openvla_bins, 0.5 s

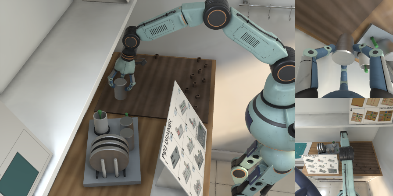R -120 -62 1629, -23 74 63, -7 64 -77, 51, tips 0 -33 146, 29 17 146, -29 17 146. Base. Camera 1148, -2 -77 -64

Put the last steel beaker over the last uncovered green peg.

146 168 62 128 111 114 65 128 128 128 128 128 128 127 128 129 128 128 128
